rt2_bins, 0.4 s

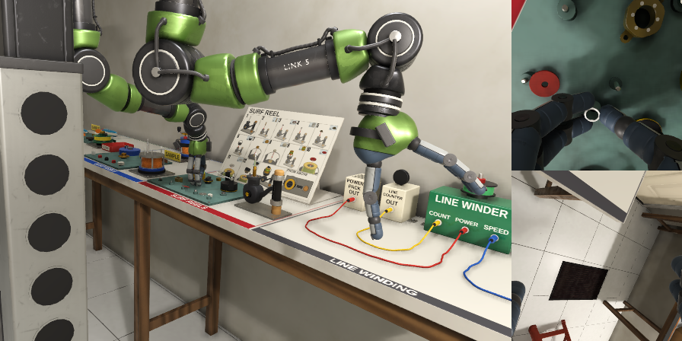R 235 -555 185, 19 -55 -82, 46 -68 56, 126, tips 0 -75 146, 12 74 147, -12 74 147. L 473 257 19, 0 0 -100, 87 50 0, 4, tips 0 10 145, 12 -10 146, -12 -10 147. Base. Camera -327 -747 338, 72 67 -21, 69 -72 7

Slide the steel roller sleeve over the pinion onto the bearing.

0 128 128 128 128 128 128 0 128 128 128 128 128 128 128 128 128 129 128 137 128 128 128 255 128 128 128 128 128 128 128 128 128 128 128 128
